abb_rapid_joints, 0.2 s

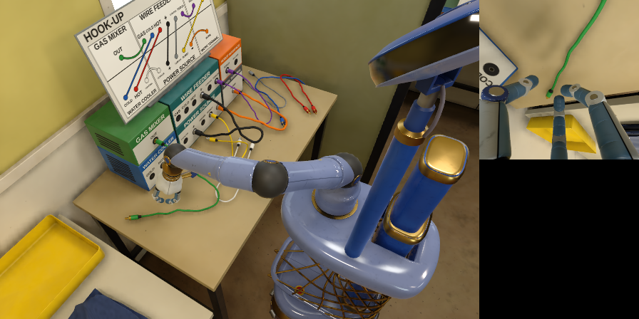R joints -70 57 -66 88 -113 -55 47, 578 304 906, 29 16 -94, -53 84 -2, 29, tips 0 -44 147, 10 6 147, -10 6 147. Torso joints 500. Base. Camera -35 719 1911, 36 -53 -76, -85 -52 -4
MoveAbsJ [-69.8,57.1,-65.6,88.3,-113.0,-55.2,46.6], vmax, fine, tool0;
g_MoveTo 28.6;
Set_thumb [0.0,-43.7,147.1];
Set_index [9.7,5.8,146.9];
Set_middle [-10.3,6.1,146.9];
Set_torso [499.5];
Set_base [0.0,0.0,0.0];

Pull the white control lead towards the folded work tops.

MoveAbsJ [-72.3,52.3,-69.1,93.6,-121.5,-62.1,42.1], vmax, fine, tool0;
Set_thumb [0.0,-43.6,147.1];
Set_index [9.7,6.5,147.0];
Set_middle [-9.7,5.5,146.5];
